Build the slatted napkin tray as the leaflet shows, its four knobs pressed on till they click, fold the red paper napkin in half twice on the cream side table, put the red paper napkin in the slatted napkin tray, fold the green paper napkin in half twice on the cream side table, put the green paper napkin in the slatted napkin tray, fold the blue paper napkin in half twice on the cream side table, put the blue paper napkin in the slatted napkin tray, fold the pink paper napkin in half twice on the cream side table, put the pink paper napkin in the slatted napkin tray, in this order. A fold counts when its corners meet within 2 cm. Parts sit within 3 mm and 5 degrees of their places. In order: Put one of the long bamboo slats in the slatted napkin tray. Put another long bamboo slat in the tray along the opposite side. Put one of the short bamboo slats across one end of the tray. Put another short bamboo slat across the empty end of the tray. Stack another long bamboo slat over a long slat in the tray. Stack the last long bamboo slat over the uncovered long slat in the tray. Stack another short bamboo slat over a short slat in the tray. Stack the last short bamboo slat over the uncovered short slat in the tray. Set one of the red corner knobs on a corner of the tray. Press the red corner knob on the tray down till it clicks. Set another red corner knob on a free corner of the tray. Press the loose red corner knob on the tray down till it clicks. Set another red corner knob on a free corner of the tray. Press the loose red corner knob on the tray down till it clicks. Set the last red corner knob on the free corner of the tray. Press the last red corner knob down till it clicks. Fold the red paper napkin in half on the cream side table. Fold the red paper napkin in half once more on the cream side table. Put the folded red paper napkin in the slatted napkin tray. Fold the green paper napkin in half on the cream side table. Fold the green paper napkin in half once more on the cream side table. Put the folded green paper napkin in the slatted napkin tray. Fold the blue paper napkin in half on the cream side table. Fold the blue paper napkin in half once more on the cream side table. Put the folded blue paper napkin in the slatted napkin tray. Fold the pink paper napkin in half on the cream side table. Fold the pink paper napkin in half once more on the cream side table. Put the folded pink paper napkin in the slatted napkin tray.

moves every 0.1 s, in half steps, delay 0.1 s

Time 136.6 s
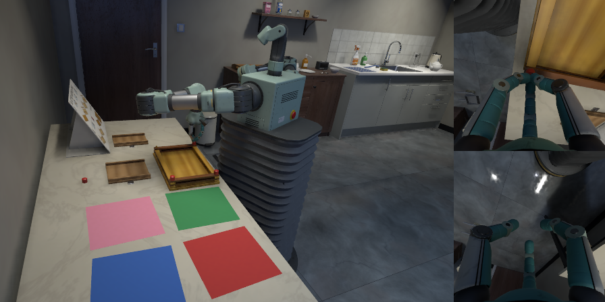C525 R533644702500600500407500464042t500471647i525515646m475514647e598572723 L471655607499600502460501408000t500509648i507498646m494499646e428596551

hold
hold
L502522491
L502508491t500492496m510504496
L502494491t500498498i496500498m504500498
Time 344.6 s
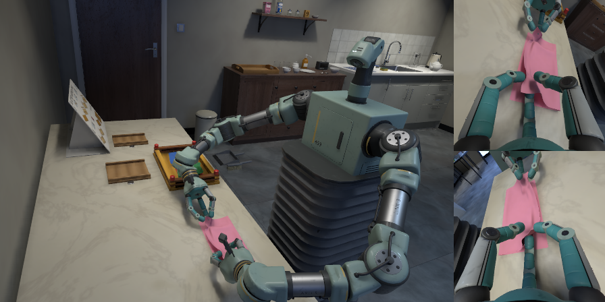C525 R496665467544546423432573506019t500482647i515509647m485509647e509624571 L514665420473546585541426553018t500517646i515491646m485492646e600625379

R470478577t500496500i503502500m496502500 L536480427t500505500i504498500m496498500
R477444568499498504500t500488500i511506500m489506500 L531448441494500501500t500513500i511494500m489493500
R492414554498496513500t500485500i513508500m487508500 L522418464487502500500t500520500i518490500m483490500
R520416540497490535500m490506500 L511420508466506499500
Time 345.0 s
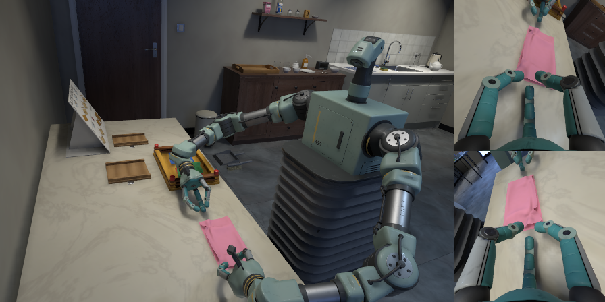C525 R490658480543547423431572505038t500472647i523513647m477513647e509619580 L519659408473548583542428555040t500529647i524486647m476486646e604621375

R549446531496482559500 L505450554442512497500i509495500
R569478524497474578500 L498486590422518495500
R579494521497470585500 L493504604413522493500
R580500519499466586500 L489512609412526492500
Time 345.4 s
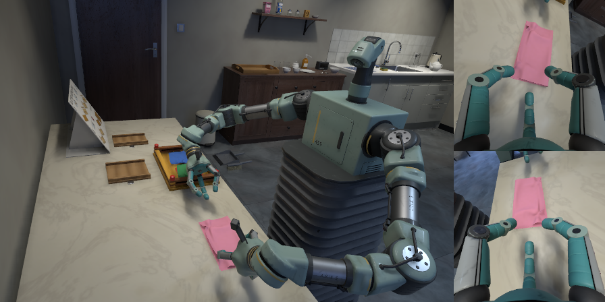C525 R499652484532560427409541494050t500467647i528517647m472516647e512613591 L520654418481576562546451574059t500538646i533481647m467481646e601612372

R580502519500462584500 L489516609414528489500
R579502518498456583500 L489516606416528485500
R577504517495450578500 L492516598422526485500e349442590
R573504516491444573500 L493512580435520487500e371450591
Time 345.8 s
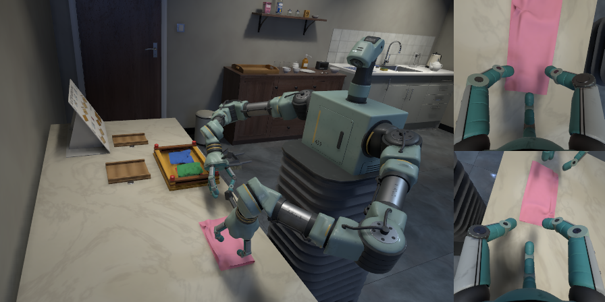C525 R512653488517571432404495472050t500467647i528517647m472516647e514611597 L518658435494597522556485581059t500538646i533481647m467481646e579602381

R566504514487438568500 L496508559451516489500e406466577
R562502514481434563500 L499502532472508494500e442476552
R558504513478432561500 Le474492525
R556504512474432558500
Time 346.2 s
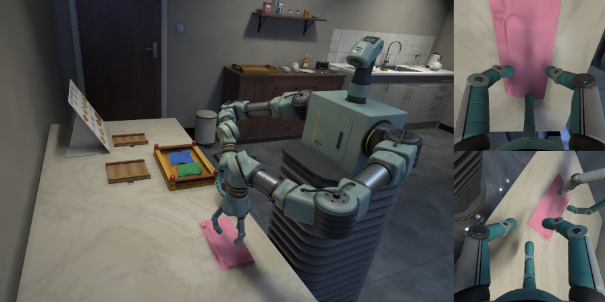C525 R520654490514571431424463446050t500467647i528517647m472516647e518613601 L517660442500600500561500579059t500538646i533481647m467481646e567597391

R556504512474432558500 L503498500
R555504513473434560500
R555504513472434561500
R553504512470438560500
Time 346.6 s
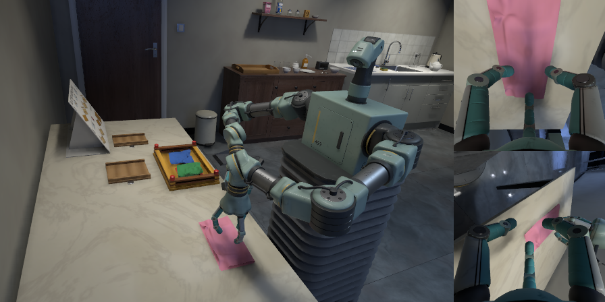C525 R529655492518566427466435432050t500467647i528517647m472516647e522615605 L518660442500600500561500579059t500538646i533481647m467481646e567597392

R550502512473442557500
R543502509478454546500
R532500507482466534500
R519500501490480520500
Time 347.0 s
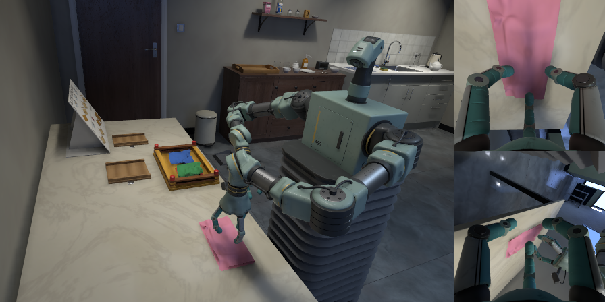C525 R538656494522561424512421440050t500467647i528517647m472516647e525616609 L518660442500600500561500579059t500538646i533481647m467481646e567597392

R510498500
hold
hold
hold
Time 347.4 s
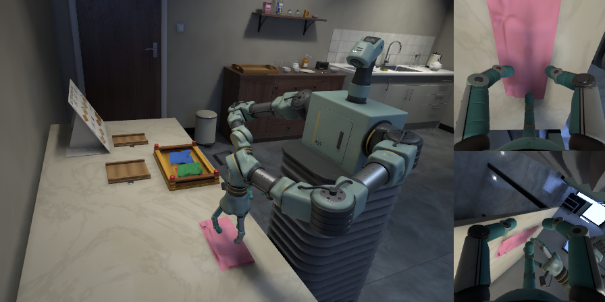C525 R539656494523560424517420442050t500467647i528517647m472516647e526616609 L518660442500600500561500579059t500538646i533481647m467481646e567597392

hold
hold
L504498498
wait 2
R504498498 L502512497500502500500
L502528494
L502542491500504500500
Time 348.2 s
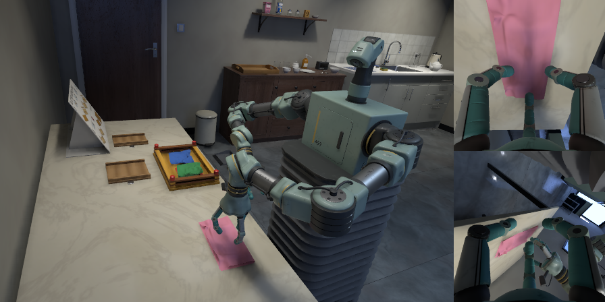C525 R539656494523560424517420442050t500467647i528517647m472516647e526616609 L518661441500600500562500579059t500538646i533481647m467481646e567598391

L503546490500504500500
L503540492
L504532495
L503520500
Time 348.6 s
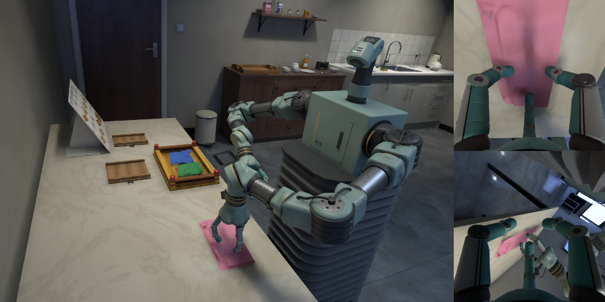C525 R539656494523560424517420442050t500467647i528517647m472516647e526616609 L518669440500600500563500578059t500538646i533481647m467481646e569603392

L503510500500502500500
L503502500500510500500
L506500499500520500500
L507500500500534500500i501500500
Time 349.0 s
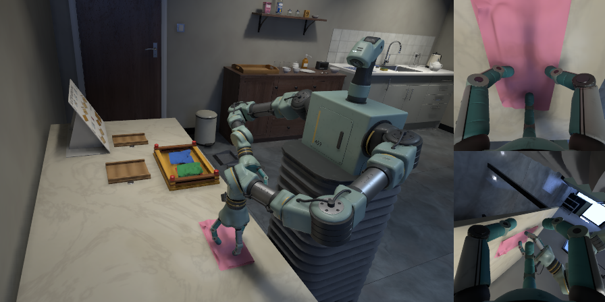C525 R539656494523560424517420442050t500467647i528517647m472516647e526616609 L518670440500600500566500575059t500538646i532481646m467481646e569604392

L509500502501548498500
L509500502501560498500
L508500503500568500500m500500501e505522504
L509500504500572500500e502522507
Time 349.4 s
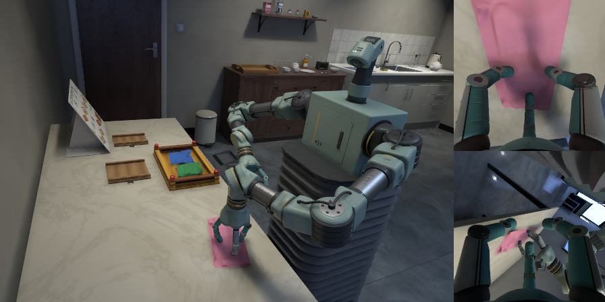C525 R539656494523560424517420442050t500467647i528517647m472516647e526616609 L518670440500600500585500552059t500538646i532481646m467481646e569606392

L510500507500574500500m500499501e502522507
L508500509500574500500i501500501e498518509
L507500510500574500500e498518509
L508500513500572500500e497518510
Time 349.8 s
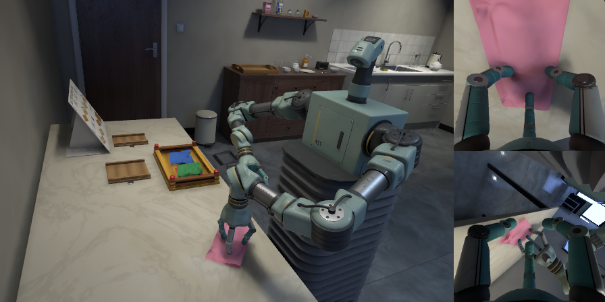C525 R539656494523560424517420442050t500467647i528517647m472516647e526616609 L519670442499600500600501508059t500538646i532481647m467481647e570609392

L509500514501572498500e500522510
L510500517501572498500i502500500
R504498495 L511500518500574500500
R510502480 L511500518500570500500
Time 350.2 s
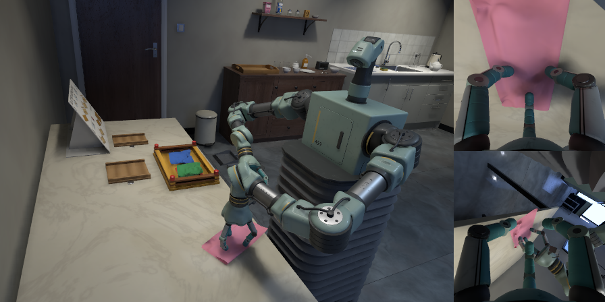C525 R539656494523560424517420442050t500467647i528517647m472516647e526616609 L520670444500600500595500468060t500538646i533481647m467481647e570611394

R521508458 L511500518500564500500
R532518429500504500500 L509500514500550500500
R541530408500508500500 L507500510500538500500
R536548415500522500500 L505500506500524500500
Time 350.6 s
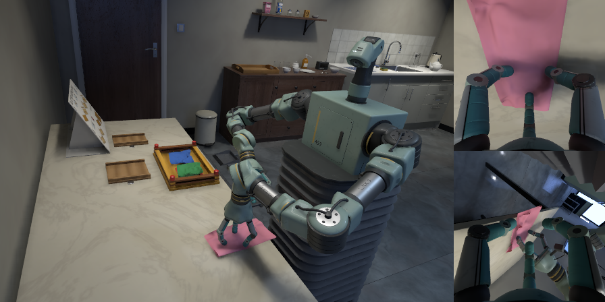C525 R542659485522560423516420442050t500467647i528517647m472516647e523625599 L521670447499600500584500445060t500538646i533481647m467481647e569613395

R524560433500532500500
R511560461500536500500 Lm499499500
R505546479499530502500
R502528491499520502500
